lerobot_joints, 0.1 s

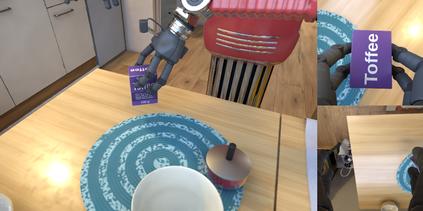R joints 12 129 8 110 -50 86 110, 401 -425 280, 0 0 -100, 0 100 0, 126, tips 18 -74 147, 18 74 147, -18 74 147, -18 -74 147. L joints 108 4 -95 98 -109 58 -41, 507 -205 123, 34 -48 -81, -81 -59 1, 44, tips 18 31 146, 18 -29 146, -18 -29 146, -18 31 146. Torso joints 289. Camera 938 51 430, -71 -35 -62, -43 90 -1
{"right_j1.pos": 12.1, "right_j2.pos": 128.9, "right_j3.pos": 8.0, "right_j4.pos": 109.6, "right_j5.pos": -50.0, "right_j6.pos": 86.0, "right_j7.pos": 110.2, "right_grip.pos": 100, "right_thumb_x.pos": 18.4, "right_thumb_y.pos": -73.8, "right_thumb_z.pos": 146.7, "right_index_x.pos": 18.4, "right_index_y.pos": 73.7, "right_index_z.pos": 146.7, "right_middle_x.pos": -18.4, "right_middle_y.pos": 73.7, "right_middle_z.pos": 146.7, "right_ring_x.pos": -18.4, "right_ring_y.pos": -73.7, "right_ring_z.pos": 146.7, "left_j1.pos": 107.6, "left_j2.pos": 3.9, "left_j3.pos": -94.7, "left_j4.pos": 98.2, "left_j5.pos": -108.9, "left_j6.pos": 58.1, "left_j7.pos": -41.3, "left_grip.pos": 35, "left_thumb_x.pos": 18.4, "left_thumb_y.pos": 31.0, "left_thumb_z.pos": 146.2, "left_index_x.pos": 18.4, "left_index_y.pos": -28.7, "left_index_z.pos": 146.1, "left_middle_x.pos": -18.4, "left_middle_y.pos": -29.0, "left_middle_z.pos": 146.2, "left_ring_x.pos": -18.4, "left_ring_y.pos": 30.6, "left_ring_z.pos": 146.2, "t1.pos": 289.2}

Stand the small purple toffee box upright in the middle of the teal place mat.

{"right_j1.pos": 12.1, "right_j2.pos": 128.9, "right_j3.pos": 8.0, "right_j4.pos": 109.6, "right_j5.pos": -50.0, "right_j6.pos": 85.9, "right_j7.pos": 110.2, "right_grip.pos": 100, "right_thumb_x.pos": 18.4, "right_thumb_y.pos": -73.8, "right_thumb_z.pos": 146.7, "right_index_x.pos": 18.4, "right_index_y.pos": 73.6, "right_index_z.pos": 146.7, "right_middle_x.pos": -18.4, "right_middle_y.pos": 73.6, "right_middle_z.pos": 146.7, "right_ring_x.pos": -18.4, "right_ring_y.pos": -73.6, "right_ring_z.pos": 146.7, "left_j1.pos": 108.1, "left_j2.pos": 6.1, "left_j3.pos": -95.5, "left_j4.pos": 97.3, "left_j5.pos": -111.1, "left_j6.pos": 60.8, "left_j7.pos": -35.4, "left_grip.pos": 23, "left_thumb_x.pos": 18.4, "left_thumb_y.pos": 18.0, "left_thumb_z.pos": 142.6, "left_index_x.pos": 18.4, "left_index_y.pos": -8.1, "left_index_z.pos": 140.3, "left_middle_x.pos": -18.4, "left_middle_y.pos": -8.5, "left_middle_z.pos": 139.7, "left_ring_x.pos": -18.4, "left_ring_y.pos": 9.6, "left_ring_z.pos": 140.7, "t1.pos": 289.2}
